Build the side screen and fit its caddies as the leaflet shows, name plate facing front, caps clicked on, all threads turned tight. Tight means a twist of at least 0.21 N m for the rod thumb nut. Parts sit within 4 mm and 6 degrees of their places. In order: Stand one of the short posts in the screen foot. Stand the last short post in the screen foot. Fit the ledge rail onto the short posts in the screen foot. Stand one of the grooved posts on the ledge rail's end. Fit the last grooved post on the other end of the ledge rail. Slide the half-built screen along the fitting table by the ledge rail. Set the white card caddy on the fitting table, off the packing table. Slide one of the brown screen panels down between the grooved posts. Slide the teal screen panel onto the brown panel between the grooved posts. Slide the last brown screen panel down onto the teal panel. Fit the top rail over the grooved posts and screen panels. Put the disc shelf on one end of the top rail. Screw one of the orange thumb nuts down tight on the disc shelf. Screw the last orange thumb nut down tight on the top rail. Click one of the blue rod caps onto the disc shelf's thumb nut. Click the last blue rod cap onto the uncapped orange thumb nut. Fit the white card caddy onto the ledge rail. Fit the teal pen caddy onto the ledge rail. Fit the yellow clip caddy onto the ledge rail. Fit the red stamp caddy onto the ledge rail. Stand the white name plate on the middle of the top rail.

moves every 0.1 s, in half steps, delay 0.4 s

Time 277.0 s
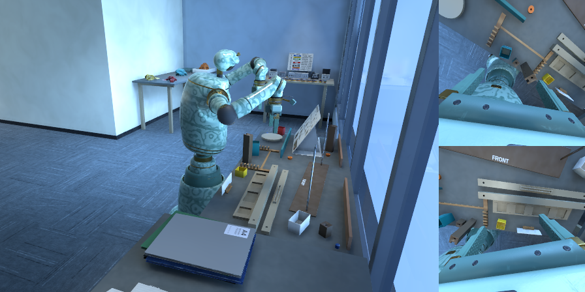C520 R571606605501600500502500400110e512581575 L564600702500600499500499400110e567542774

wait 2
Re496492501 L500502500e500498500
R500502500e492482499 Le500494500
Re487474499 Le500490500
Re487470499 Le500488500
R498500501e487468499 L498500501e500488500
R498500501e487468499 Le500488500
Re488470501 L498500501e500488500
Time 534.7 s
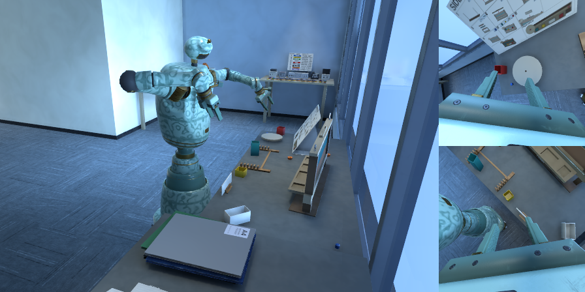C520 R500590595538588530562500421056e408545571 L597619780560578518440559445060e516566823

L475562493527500473500
L475564493527500473500
L472564493527500473500
L472562493526502474500
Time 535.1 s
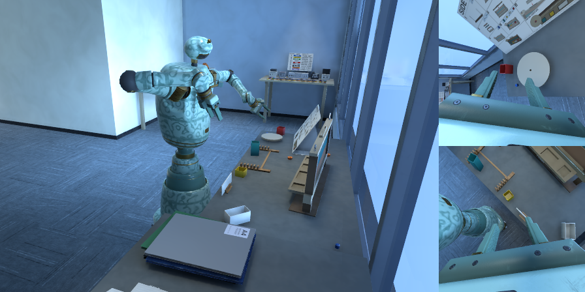C520 R500590595538588530562500421056e408545571 L591633779573560532453579460060e521568820

L477554492523502478500e534570448
L481544494519500481500e521562455
L485530496512500486500
L489518498509500491500
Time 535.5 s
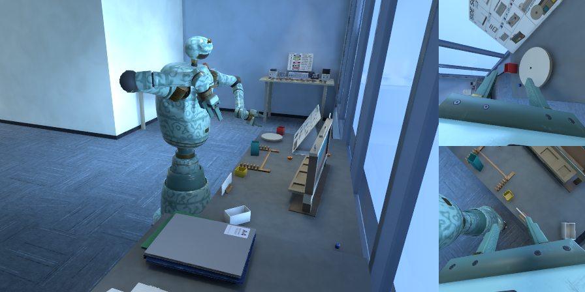C520 R500590595538588530562500421056e408545571 L585648777584534543472594479060e535582808

L494508499
hold
hold
hold
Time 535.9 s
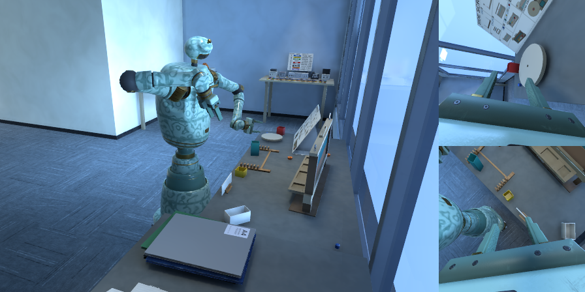C520 R500590595538588530562500421056e408545571 L582655776587520545483598490060e538593801

hold
L498500501
L500500503
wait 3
L502510503
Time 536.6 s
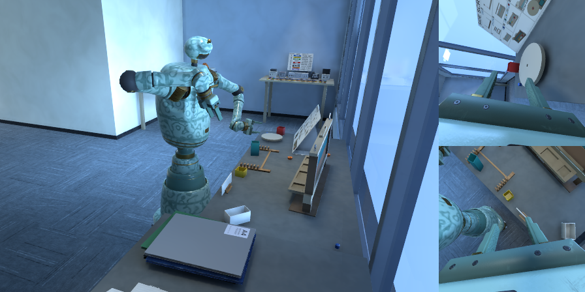C520 R500590595538588530562500421056e408545571 L582656776587520546483598490060e538593801

L508524504
L516544508
L521560509500498500500
L524560512e514526462
L525550514
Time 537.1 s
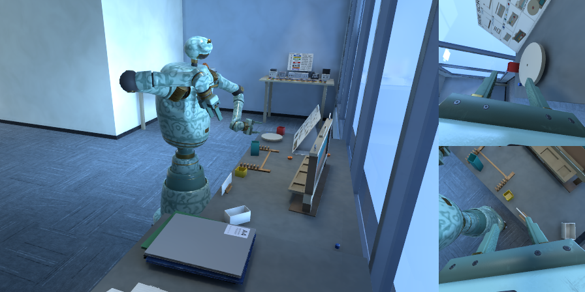C520 R500590595538588530562500421056e408545571 L583657777587520546483598490060e538594800

L525532514
L525518514e499508498
L525506514
L522502513
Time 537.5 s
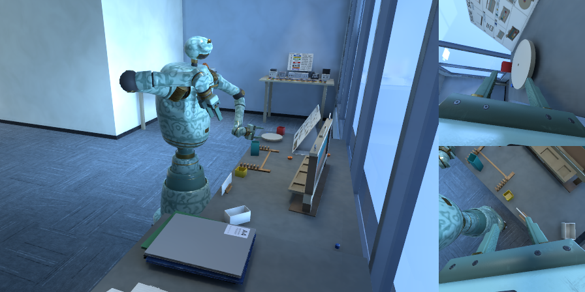C520 R500590595538588530562500421056e408545571 L587669779586519547484598491060e541599793

L518498507
L509500506
L505500504
hold
